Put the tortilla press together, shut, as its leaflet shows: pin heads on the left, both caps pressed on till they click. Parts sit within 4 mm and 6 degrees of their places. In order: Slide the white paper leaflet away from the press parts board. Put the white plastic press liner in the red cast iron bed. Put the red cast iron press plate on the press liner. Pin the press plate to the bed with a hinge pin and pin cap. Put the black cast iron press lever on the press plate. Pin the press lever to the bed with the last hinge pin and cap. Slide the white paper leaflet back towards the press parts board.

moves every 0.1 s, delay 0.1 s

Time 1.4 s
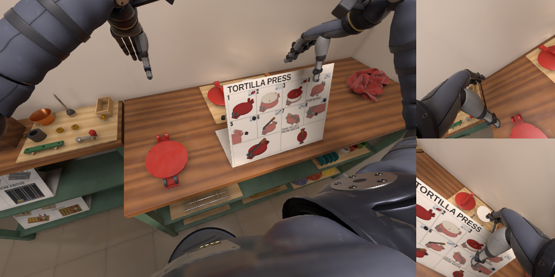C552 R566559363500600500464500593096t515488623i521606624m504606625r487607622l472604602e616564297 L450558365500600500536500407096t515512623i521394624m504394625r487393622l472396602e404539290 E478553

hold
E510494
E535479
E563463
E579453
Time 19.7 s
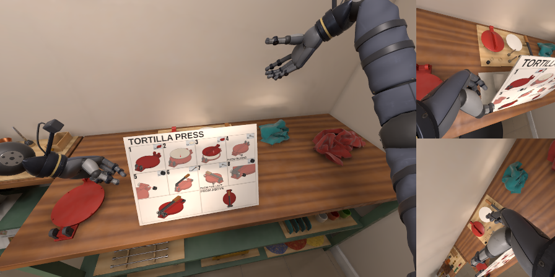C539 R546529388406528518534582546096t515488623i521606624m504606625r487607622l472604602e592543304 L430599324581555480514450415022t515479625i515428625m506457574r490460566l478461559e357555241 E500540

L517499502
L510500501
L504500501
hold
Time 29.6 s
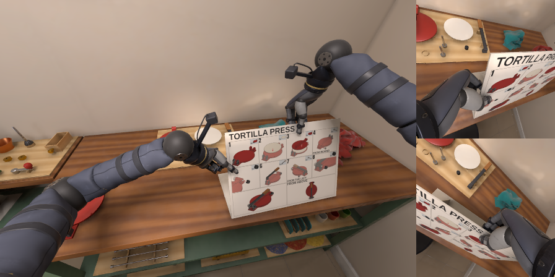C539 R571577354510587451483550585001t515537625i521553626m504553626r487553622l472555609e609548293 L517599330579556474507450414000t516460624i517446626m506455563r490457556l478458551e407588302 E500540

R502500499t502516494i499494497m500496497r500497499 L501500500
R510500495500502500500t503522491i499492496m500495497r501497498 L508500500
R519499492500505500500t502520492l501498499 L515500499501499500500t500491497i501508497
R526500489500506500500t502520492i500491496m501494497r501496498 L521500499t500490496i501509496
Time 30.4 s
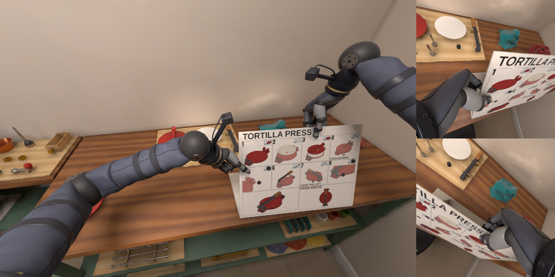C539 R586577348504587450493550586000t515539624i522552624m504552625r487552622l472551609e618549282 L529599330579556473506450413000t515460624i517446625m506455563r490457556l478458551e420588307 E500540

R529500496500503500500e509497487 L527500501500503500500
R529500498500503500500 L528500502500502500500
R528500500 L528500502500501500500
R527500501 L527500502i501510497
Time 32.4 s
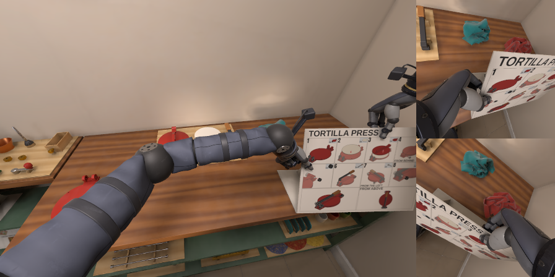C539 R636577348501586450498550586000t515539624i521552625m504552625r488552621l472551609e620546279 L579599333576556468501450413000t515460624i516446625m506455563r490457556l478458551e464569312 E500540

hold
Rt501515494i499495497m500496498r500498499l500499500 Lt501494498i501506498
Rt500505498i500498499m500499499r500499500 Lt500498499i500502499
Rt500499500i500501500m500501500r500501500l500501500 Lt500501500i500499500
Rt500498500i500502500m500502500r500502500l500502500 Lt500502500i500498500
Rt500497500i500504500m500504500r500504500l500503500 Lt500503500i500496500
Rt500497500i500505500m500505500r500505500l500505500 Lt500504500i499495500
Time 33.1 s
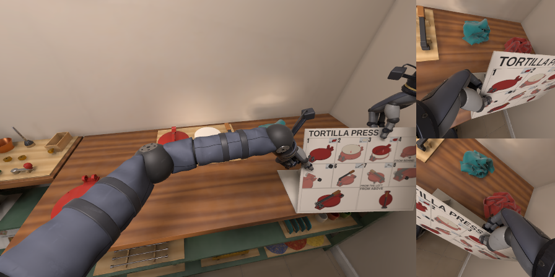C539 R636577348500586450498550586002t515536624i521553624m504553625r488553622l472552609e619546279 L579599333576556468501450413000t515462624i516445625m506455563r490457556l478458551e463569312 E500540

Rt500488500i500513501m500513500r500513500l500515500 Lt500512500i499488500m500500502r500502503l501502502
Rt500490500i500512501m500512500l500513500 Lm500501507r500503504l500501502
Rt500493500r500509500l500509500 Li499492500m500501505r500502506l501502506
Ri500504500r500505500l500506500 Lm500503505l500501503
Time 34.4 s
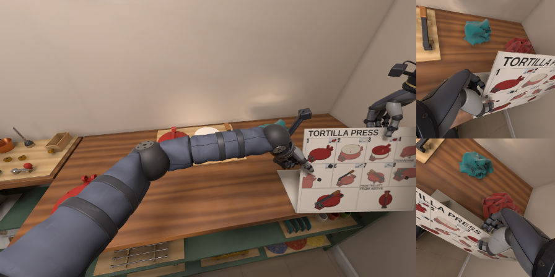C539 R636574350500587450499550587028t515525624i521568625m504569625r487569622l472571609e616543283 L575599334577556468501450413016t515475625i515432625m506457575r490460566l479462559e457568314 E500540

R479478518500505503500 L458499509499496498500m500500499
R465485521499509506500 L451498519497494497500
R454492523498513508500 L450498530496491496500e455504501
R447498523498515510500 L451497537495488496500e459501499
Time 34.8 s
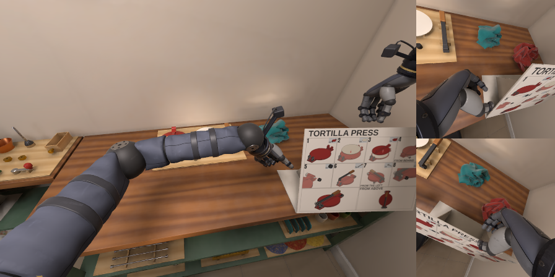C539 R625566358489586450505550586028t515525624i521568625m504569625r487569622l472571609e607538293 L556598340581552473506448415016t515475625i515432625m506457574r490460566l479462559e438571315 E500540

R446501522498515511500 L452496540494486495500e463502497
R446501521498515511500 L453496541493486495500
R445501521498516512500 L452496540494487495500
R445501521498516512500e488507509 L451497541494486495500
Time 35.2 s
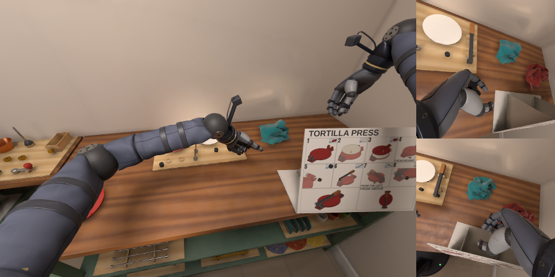C539 R600566369464581453516555582028t515525624i521568625m504569625r487569622l472571609e600541298 L535596359589544486519439423016t515475625i515432625m506457574r490460566l479462559e422572313 E500540

R445501520498516511500e490506508 L452497541494486495500
R445500520498516511500 L453496540494486495500
R445501520498516511500 L453496540494486495500
R445501521499516511500 L452496540494486495500e485496496
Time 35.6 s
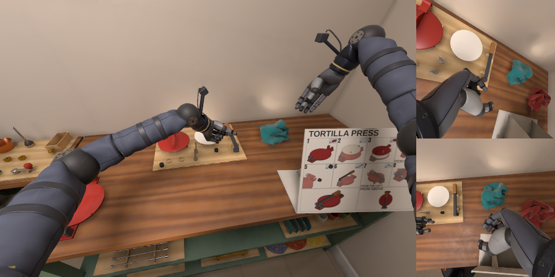C539 R575566378440571462525561575028t515525624i521568625m504569625r487569622l472571609e595544303 L514595378593537502529430434016t515475625i515432625m506457574r490460566l479461559e413572311 E500540

R445501521499516512500 L452497540494486496500
R444501520498516512500 L453496540495486496500
R444502520498516511500e483508510 L455496539495487495500
R444502520498516511500e483507508 L457496537495487495500
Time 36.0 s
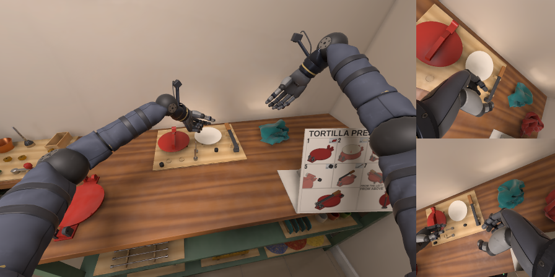C539 R549566388422558478531568567028t515525624i521568625m504569625r487569622l472571609e588548307 L493593397593531519536423448016t515475625i515432625m506457574r490460566l479461560e410570310 E500540

R445504520498516512500 L464497531495489497500
R446508521499516511500 L473497523497491498500
R451518523499515511500 L486498513498495498500
R456528525498514510500 L495499504
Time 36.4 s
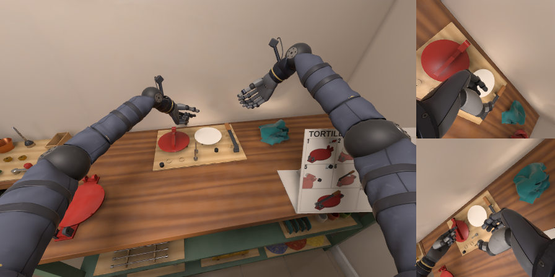C539 R524568399410543496534575557028t515525624i521568625m504569625r488569622l472571609e578554311 L479592409591528531539418458016t515475625i515432625m506457574r490460566l479461559e412569311 E500540

R464537526498513509500
R471540524499511507500
R478536520500509506500
R484528515500507505500
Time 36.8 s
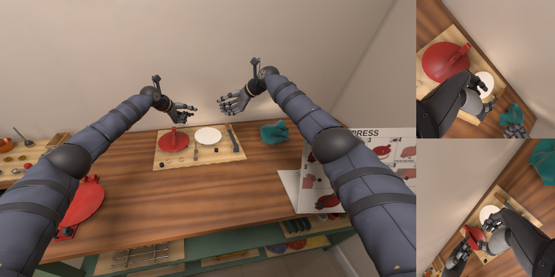C539 R509584410406531512533581549028t515525624i521568625m504569625r488569622l472571609e564562314 L479592410591527531539417459016t515475625i515432625m506457574r490460566l479461559e412569311 E500540

R493516508500504502500
R499505503500502500500
hold
hold
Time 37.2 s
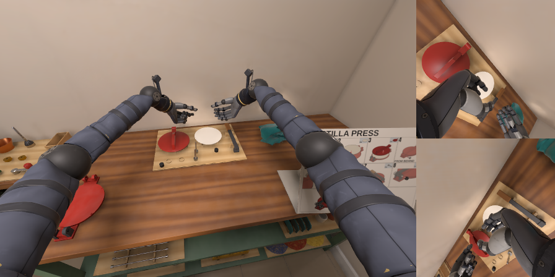C539 R506589414406528517533582547028t515525624i521568625m504569625r487569622l472571609e561563315 L479592410591528531539417459016t515475625i515432625m506457574r490460566l479461559e412569311 E500540

Li500499500
Lt515493500i500487501m500500502r500500502
Lt539476492i499463497m498488532r500502515l500501504
Lt550457477i506442484m497445552r497477547l497492529
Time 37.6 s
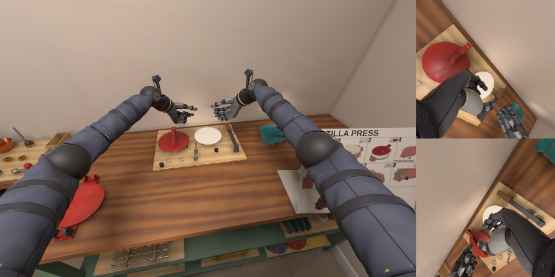C539 R506589414406528517533582547028t515525624i521568625m504569625r487569622l472571609e561563315 L479592410591528531539417459016t531468625i515418626m506457582r490461570l479462560e412569311 E500540

Lt537443461i511442473m495400530r493426548l488458544
Lt504441455i509465479m500402496r493396514l479426528
Lt487459469i507485488m502440476r495417486l482425499
Lt488480485i503494494l493456485
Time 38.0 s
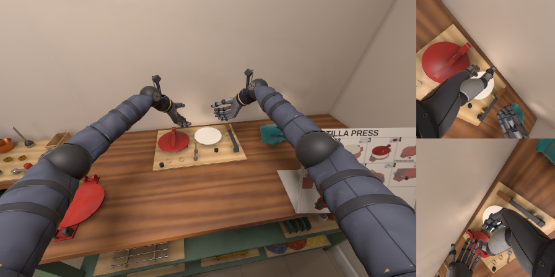C539 R506589414406528517533582547028t515525624i521568625m504569625r487569622l472571609e561563315 L479592410591528531539417459030t562402578i524362602m504352607r483365607l460395600e412569311 E500540

Lt494493495i502495496m501495494r500490491l499483486
Ri500501500 Lt498499500i501496496r500497497l501494493
Rt515505500i500511501m500505502r500501500 Lt498499500
Rt539525492i502535498m499526505r499512502l499504500 Ll501498498
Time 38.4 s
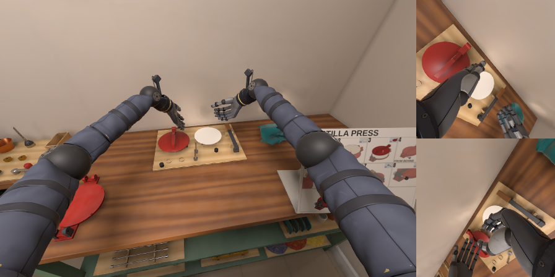C539 R506589414406528517533582547028t515525624i521568625m504569625r487569622l472571609e561563315 L479592410591528531539417459029t556396574i527357598m504347602r482356598l459378586e412569311 E500540

Rt550544477i504558486m499557497r498533501l494519497 Lt500501500
Rt537558461i505560473m500569482r496559488l490536489 Lt499500500
Rt503560455i503536479m501555475r496557480l490543480 Lt500501500
Rt487541469i502516487m501527482l493532480 Lt501500500
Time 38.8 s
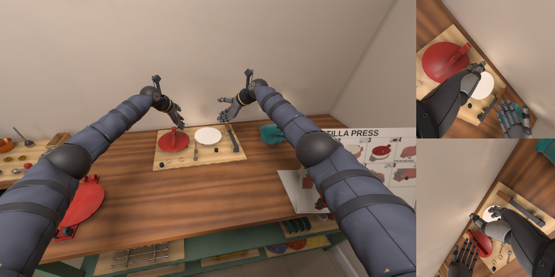C539 R506589414406528517533582547038t571585588i526635605m504640614r484624614l463605600e561563315 L479592410591528531539417459029t555396574i527357597m504347602r482355598l460377585e412569311 E500540

Rt487519486i501508492m501510491l497517486 Lt501500500
Rt492504499m500506494r500509491
R502499499r500507493l499503497 L503500500
R514497498 L515500501
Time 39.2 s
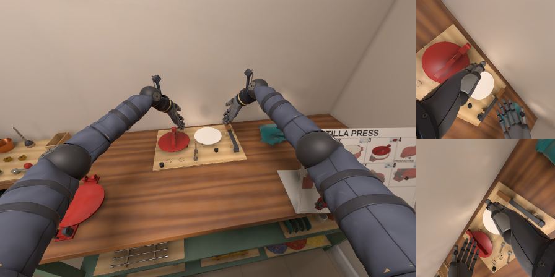C539 R506589414406528517533582547029t556604574i527643597m504653603r483643599l460622586e561563315 L479592410591528531539417459029t556396574i527357597m504347602r482355598l460377585e413569311 E500540

R527495496 L530499501
R532494495l500501498 L541499501501500501500
R529494495499500501500e522498496 L544500501
R516496497 L538500500
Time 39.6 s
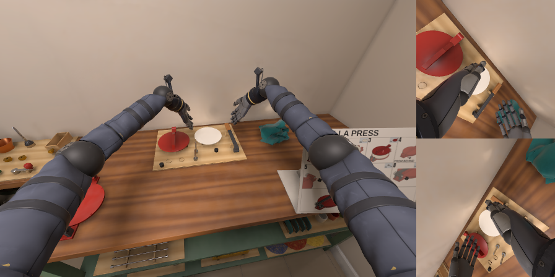C539 R516587412406528517533582547030t555604574i527643597m504653602r482645597l460623585e569564313 L492592410591528531539418458029t556396574i527357597m504347602r482355598l460377585e419568313 E500540

Rl500501499 L528500500e521493506
R498500500 L515500501e513495503
Rl500501499
Rl500501498
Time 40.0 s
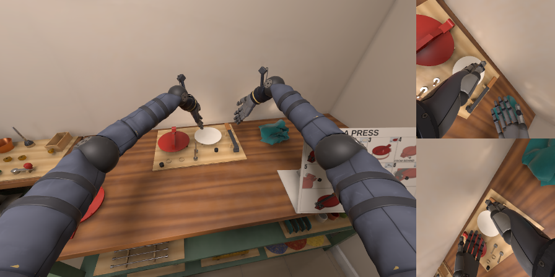C539 R519587411405528517533582546030t555604574i527643597m504653602r482645597l460623585e572563312 L503592410591528531539418458029t556396574i527357597m504347602r482355598l460377585e429566315 E500540

hold
hold
Rl500501499 B500500509
B500500522
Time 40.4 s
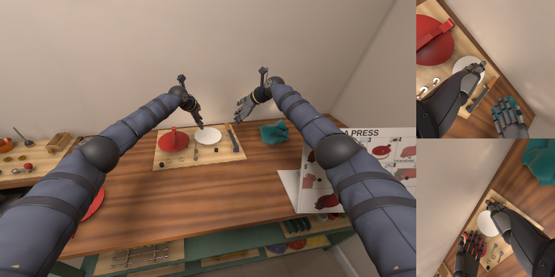C539 R519587411405528517533582546030t555604574i527643597m504653602r482645597l461622587e572563312 L503592410591528531539418458029t556396574i527357597m504347602r482355598l460377585e429566316 E500540

Rl499502498 B500500529
R496499500l499502498 B500500522
R499499500
L503499499
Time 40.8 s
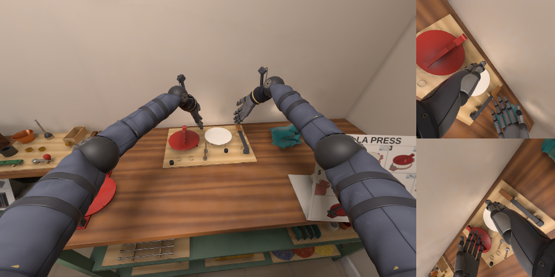C539 R519587411406528517533582546030t555604574i527643597m504653602r482645598l460624584e573563312 L503592410591528531539418458029t556396574i527357597m504347602r482355598l460377585e430566315 E500540

Rl500499500
Rl500499501
hold
hold
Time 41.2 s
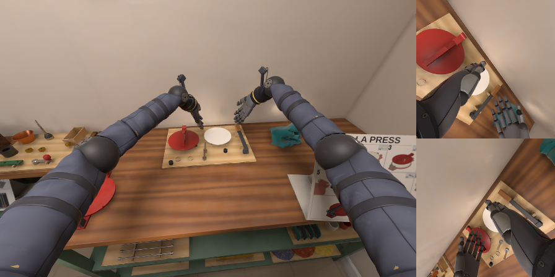C539 R519587412405528517533582546030t555604574i527643597m504653602r482645598l460623584e572563313 L503592410591528531539418458029t556396574i527357597m504347602r482355598l460377585e429566315 E500540

hold
hold
R501516500 L500514500
R499533500 L498528499499500500500
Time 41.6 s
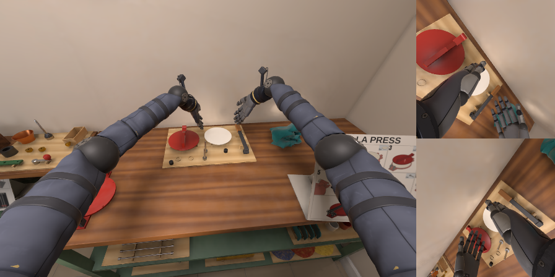C539 R519589412405528517533582547030t555604574i527643597m504653602r482645598l460623585e571565313 L503594411591528531539418458029t556396574i527357597m504347602r482355598l460377585e429567316 E500540

R498541500 L498534500
R499541500 L499532501
R500535500 L500526500
R500526499 L500518499
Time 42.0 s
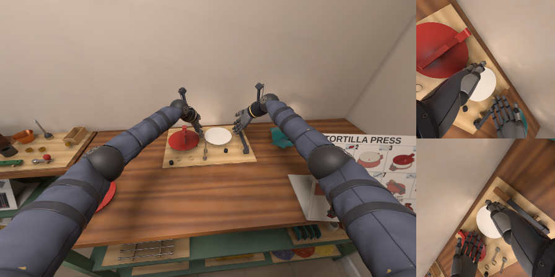C539 R519605411405528517532582546030t555604574i527643597m504653602r482645598l460623585e570571311 L502607410591528531539418459029t556396574i527357597m504347602r482355598l460377585e430573314 E500540

R500516499 L500512499
R499510500 L500508500
R500505500500500500500 L500504500
hold
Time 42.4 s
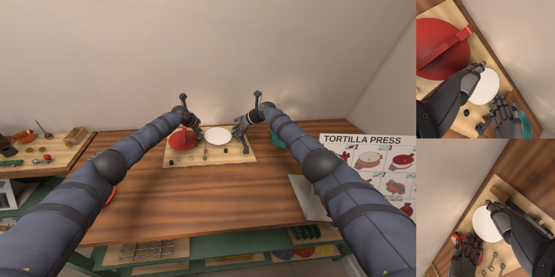C539 R518612412405528516532582547029t555604574i527643597m505653603r482645598l460623585e568575311 L503611410591528531539418459029t556396574i527357597m504347602r483355598l460377585e432576314 E500540

hold
hold
R500501500 L503500499
R498501499m498502498 L506501499
R496501499r500500499 L507501500
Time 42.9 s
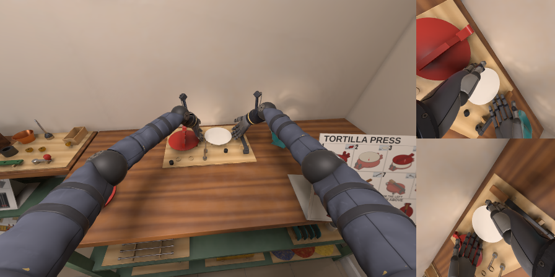C539 R518612412405528517532582547029t555604574i527643597m505652603r483645598l460623585e568575311 L503611410591528531540418459029t556396574i527357597m504347602r483355598l460377585e432576314 E500540

R496501500m499501498r499500499 L506501501r499500499
R494501500m500499500 L505500501
R494500500r498499501 L505500501m500501502
R495500500m501499502r498500500 Lm500501502r498500500
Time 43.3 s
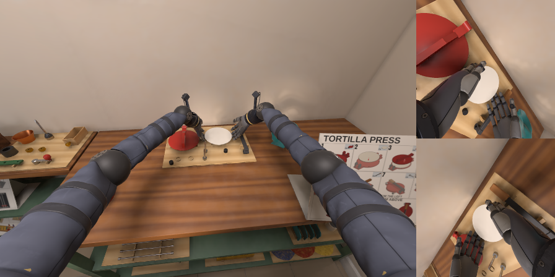C539 R517612411406528517533582547030t555604574i527643597m504654600r484645596l460623585e567575311 L505612410591529531540418459030t556396574i527357597m504346601r483355597l460377585e434576314 E500540

R496500500500499501500m501500501r497500500 Lm500501502r498499500
R498496500m501499502r498500501 L501496500
R499491500m500497503r498500501 L501492500m500502502r498501501
R499485500r500499502 L500485500r499500500
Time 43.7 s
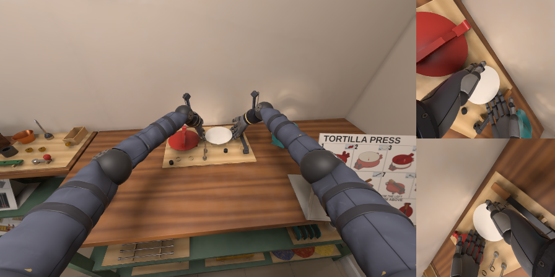C539 R516611411406529516533582547031t555604574i527643597m505656599r481646596l460623585e567574311 L506611410591529531540418459030t556396574i527357597m504345600r481353595l460377585e434575314 E500540

R499479499m500497504 L501479499m500503503e494488502
R498470497 L501470498m500503503r500502502
R497464495r501498501e513486500 L499464495500501499500m500503504r501502502
R493467484500502501500m500497504 L494466485500503499500r501501501
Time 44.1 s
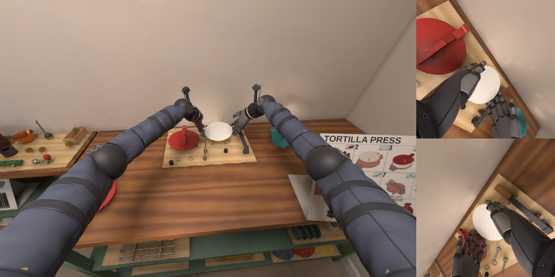C539 R516600411406529516533582547030t555604574i527643597m505655601r481646597l460623585e571570312 L506600410591529531540418459030t556396574i527357597m505345600r481353596l460377585e431569315 E500540

R488473472500504501500r501499500 L490473474500505499500m500503505r501502502
R484483462500505501500m499496504r501501499 L486483466500506499500r501502503
R482491457500506501500m499494506r500501499 L484490462500507499500m500503504
R481495456500506501500m499495505r500501500 L484494460500508499500r501502503
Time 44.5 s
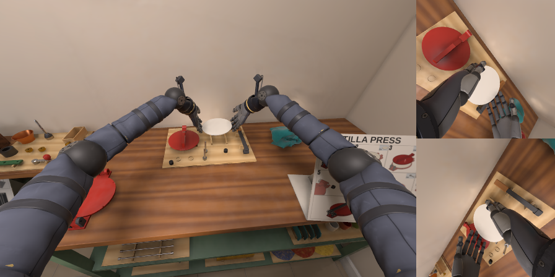C539 R511590398407529523537582544030t555604574i527643597m505654602r483644597l460623585e587572306 L500590398592529525538418457030t556396574i527357597m505345601r482354596l460377585e414569312 E500540

R480496456500505501500m500498502e521501489 L484495460500508499500m499504504e461503483
R480496456499505501500 L484495460500508499500r501503503
R481495457500505501500m500499501 L484494460500508499500m499503503
R483496462500505501500 L486495465500507498500r501503502
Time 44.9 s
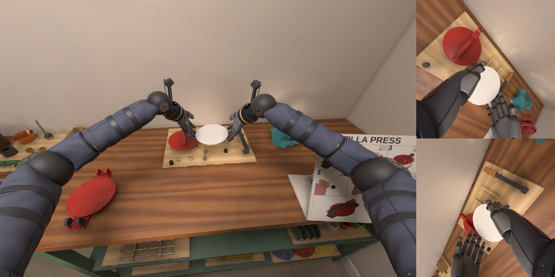C539 R503588379410529532541582540030t555604574i527643597m505654602r482646597l460623585e594572301 L493588380594530516533418453029t556396574i527357597m504347602r482355598l460377585e398570304 E500540

R486496470500504501500 L490496472500505498500m499503503r501501500
R492498483r500499500 L495499484500504499500
L499500495
R499501500m499497503
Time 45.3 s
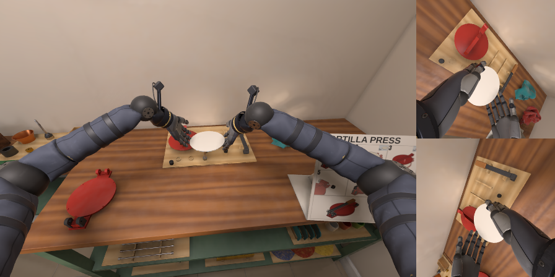C539 R499587369412529537543582538030t555604574i527643597m505654601r483645598l460623585e595572301 L489587371595529510530418451029t556396574i527357597m504347602r483356598l460377585e392571301 E500540

Lm500503502
Lr500500501
Rm500496504
Rm500497504 Lm500504504 B500500502
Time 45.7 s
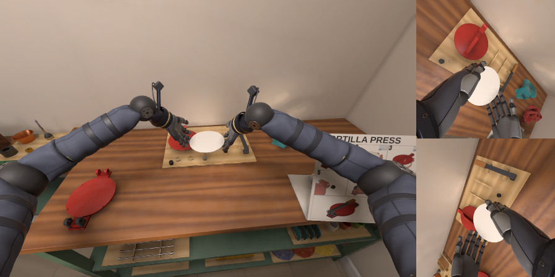C539 R499587369412529537543582538030t555604574i527643597m504653601r482645597l460623585e595573301 L488587370595529510530418451029t556396574i527357597m504347602r483355597l460377585e392571300 E500540

Lm500503503 B500500505
B500500507
B500500510
Lm499502503 B500500512
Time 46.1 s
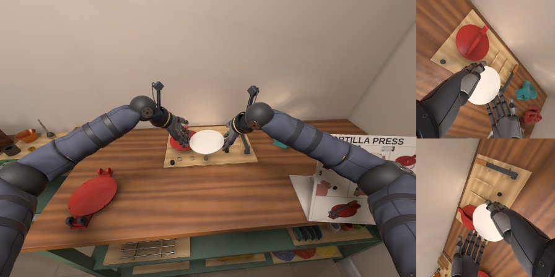C539 R499587369412529537543582538030t555604574i527643597m504654601r482645597l460623585e594573301 L488587370595529510530418451029t556396574i527357597m505347601r482355598l460377585e392571300 E500540

Rm501496504 B500500514
B500500515
Lm500503504 B500500516
Rm500497504 B500500516
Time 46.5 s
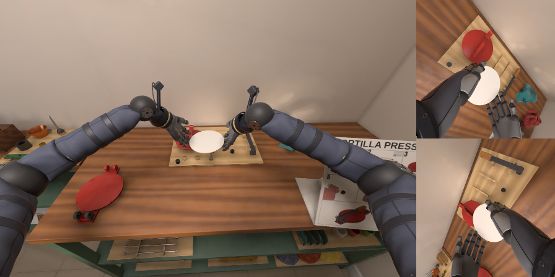C539 R499587369412529537543582538029t555604574i527643597m505653602r482645597l460623585e594573301 L488587370595529510530418451030t556396574i527357597m504347601r482355597l460377585e392571300 E500540

B500500516
Rm499497504 Lm500503504 B500500516
B500500515
B500500514
